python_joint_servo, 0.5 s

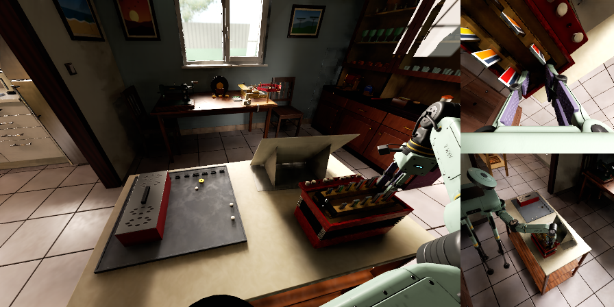R joints 88 103 -82 50 -85 105 -88, 526 -585 181, 0 0 -100, 78 -63 0, 29. Torso joints 615. Base. Camera 243 -11 571, 81 -11 -58, -13 -99 0
arm.servo_j([1.544, 1.803, -1.424, 0.867, -1.483, 1.832, -1.539])
arm.gripper.move(0.029)
torso.move(0.615)
base.move(0.000, 0.000, 0.000)

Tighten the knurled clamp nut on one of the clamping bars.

arm.servo_j([1.545, 1.808, -1.434, 0.867, -1.472, 1.827, -1.231])
arm.gripper.move(0.018)
